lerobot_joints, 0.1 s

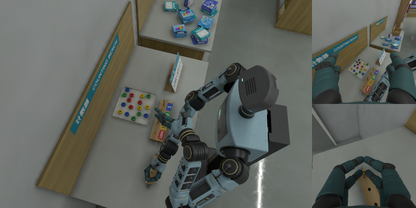R joints 37 -8 -79 70 17 -37 113, 411 274 112, 37 69 -62, 88 -47 0, 0, tips 19 -7 130, 19 6 131, -19 10 132, -19 -10 132. L joints 53 39 -9 144 -96 81 -71, 359 59 574, 47 -82 -33, -88 -48 -7, 112, tips 19 66 131, 19 -66 131, -19 -66 131, -19 66 131. Torso joints 852. Base. Camera 372 475 1399, 6 -46 -89, -98 -19 3
{"right_j1.pos": 36.6, "right_j2.pos": -8.4, "right_j3.pos": -79.4, "right_j4.pos": 70.2, "right_j5.pos": 16.8, "right_j6.pos": -36.6, "right_j7.pos": 112.7, "right_grip.pos": 0, "right_thumb_x.pos": 18.6, "right_thumb_y.pos": -6.9, "right_thumb_z.pos": 130.4, "right_index_x.pos": 18.6, "right_index_y.pos": 6.2, "right_index_z.pos": 130.5, "right_middle_x.pos": -18.6, "right_middle_y.pos": 9.5, "right_middle_z.pos": 131.6, "right_ring_x.pos": -18.6, "right_ring_y.pos": -10.3, "right_ring_z.pos": 131.6, "left_j1.pos": 53.0, "left_j2.pos": 39.0, "left_j3.pos": -8.6, "left_j4.pos": 144.1, "left_j5.pos": -95.6, "left_j6.pos": 81.2, "left_j7.pos": -71.4, "left_grip.pos": 100, "left_thumb_x.pos": 18.6, "left_thumb_y.pos": 66.1, "left_thumb_z.pos": 131.0, "left_index_x.pos": 18.6, "left_index_y.pos": -66.1, "left_index_z.pos": 131.0, "left_middle_x.pos": -18.6, "left_middle_y.pos": -66.1, "left_middle_z.pos": 131.0, "left_ring_x.pos": -18.6, "left_ring_y.pos": 66.2, "left_ring_z.pos": 131.0, "t1.pos": 852.3, "forward.pos": 0.0, "left.pos": 0.0, "turn_left.pos": 0.0}

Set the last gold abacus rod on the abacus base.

{"right_j1.pos": 37.2, "right_j2.pos": -7.9, "right_j3.pos": -78.9, "right_j4.pos": 72.5, "right_j5.pos": 17.2, "right_j6.pos": -38.7, "right_j7.pos": 112.6, "right_grip.pos": 0, "right_thumb_x.pos": 18.6, "right_thumb_y.pos": -5.1, "right_thumb_z.pos": 129.9, "right_index_x.pos": 18.6, "right_index_y.pos": 3.1, "right_index_z.pos": 128.9, "right_middle_x.pos": -18.6, "right_middle_y.pos": 2.8, "right_middle_z.pos": 128.7, "right_ring_x.pos": -18.6, "right_ring_y.pos": -3.4, "right_ring_z.pos": 128.6, "left_j1.pos": 53.0, "left_j2.pos": 39.0, "left_j3.pos": -8.6, "left_j4.pos": 144.1, "left_j5.pos": -95.7, "left_j6.pos": 81.2, "left_j7.pos": -71.3, "left_grip.pos": 100, "left_thumb_x.pos": 18.6, "left_thumb_y.pos": 66.1, "left_thumb_z.pos": 131.0, "left_index_x.pos": 18.6, "left_index_y.pos": -66.2, "left_index_z.pos": 131.0, "left_middle_x.pos": -18.6, "left_middle_y.pos": -66.2, "left_middle_z.pos": 131.0, "left_ring_x.pos": -18.6, "left_ring_y.pos": 66.2, "left_ring_z.pos": 131.0, "t1.pos": 852.3, "forward.pos": 0.0, "left.pos": 0.0, "turn_left.pos": 0.0}
